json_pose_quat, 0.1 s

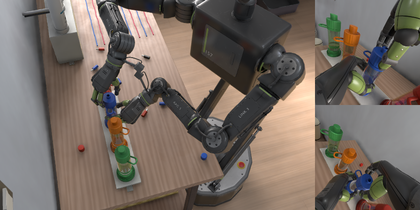R 453 -209 179, -1 0 -100, 100 2 -1, 55, tips 15 12 125, 24 82 126, 6 82 126, -10 41 62, -22 40 55. L 454 -209 79, 42 -71 -56, -86 -50 0, 41, tips 14 -17 124, 24 -73 125, 6 -74 125, -10 -43 56, -22 -42 51. Base. Camera 810 429 1120, -40 -42 -81, -73 68 0
{"right": {"position": [0.453, -0.209, 0.179], "rotation": [0.005, -0.701, -0.713, 0.004], "gripper": 0.055, "thumb": [0.015, 0.012, 0.125], "index": [0.024, 0.082, 0.126], "middle": [0.006, 0.082, 0.126], "ring": [-0.010, 0.041, 0.062], "little": [-0.022, 0.040, 0.055]}, "left": {"position": [0.454, -0.209, 0.079], "rotation": [0.232, 0.766, -0.441, 0.406], "gripper": 0.041, "thumb": [0.014, -0.017, 0.124], "index": [0.024, -0.073, 0.125], "middle": [0.006, -0.074, 0.125], "ring": [-0.010, -0.043, 0.056], "little": [-0.022, -0.042, 0.051]}, "base": [0.000, 0.000, 0.000]}

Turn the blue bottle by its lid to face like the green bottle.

{"right": {"position": [0.453, -0.208, 0.180], "rotation": [0.005, -0.545, -0.839, 0.000], "gripper": 0.054, "index": [0.024, 0.081, 0.126], "ring": [-0.010, 0.041, 0.063], "little": [-0.022, 0.039, 0.059]}, "left": {"position": [0.454, -0.208, 0.079], "gripper": 0.027, "thumb": [0.016, -0.040, 0.119], "index": [0.022, -0.062, 0.123], "middle": [0.006, -0.062, 0.122], "ring": [-0.010, -0.043, 0.055]}}
